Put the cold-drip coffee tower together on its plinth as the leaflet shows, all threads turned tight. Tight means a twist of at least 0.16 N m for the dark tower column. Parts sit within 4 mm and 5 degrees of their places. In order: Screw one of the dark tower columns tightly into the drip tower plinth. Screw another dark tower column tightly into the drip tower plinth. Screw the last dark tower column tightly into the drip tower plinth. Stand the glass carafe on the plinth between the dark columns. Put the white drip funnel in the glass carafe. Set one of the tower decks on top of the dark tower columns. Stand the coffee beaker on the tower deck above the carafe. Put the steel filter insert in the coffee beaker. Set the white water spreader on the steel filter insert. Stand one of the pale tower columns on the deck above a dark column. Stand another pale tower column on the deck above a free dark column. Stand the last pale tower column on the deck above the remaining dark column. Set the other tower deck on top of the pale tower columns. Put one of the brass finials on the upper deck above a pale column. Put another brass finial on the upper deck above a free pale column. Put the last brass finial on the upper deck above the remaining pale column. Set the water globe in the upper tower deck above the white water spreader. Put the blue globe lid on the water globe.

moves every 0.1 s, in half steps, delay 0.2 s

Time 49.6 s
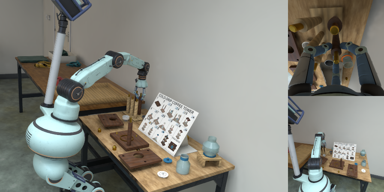C517 R509671788500600500600500500025t500480647i518510647m483510647e459587720

Ri463479468m537479468
R500492500i463478468
R500476500
R500450500500498500500
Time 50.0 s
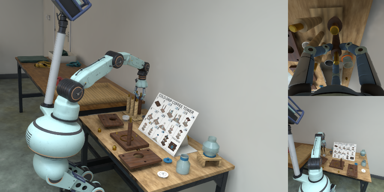C517 R509671788500600500600500500020t500483645i516510645m485509645e459587720

R500424500500492500500
R499402497500484500500
R495390496500476500500
R491388490500464500500
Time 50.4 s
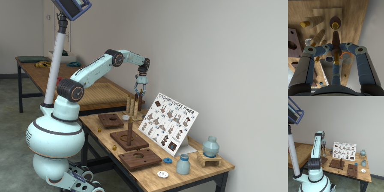C517 R509661788500600500600500503020t500483645i516510645m485509645e458584718

R488396482500454500500
R481414472498444499500
R475432463498432499500
R469454456498422499500
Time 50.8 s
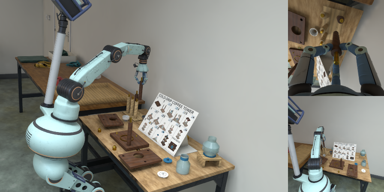C517 R507638786500600501596500528020t500483645i516510645m485509645e456577715

R465470446499412502500
R456490435497402501500
R449510426498396499500
R445528420498394499500
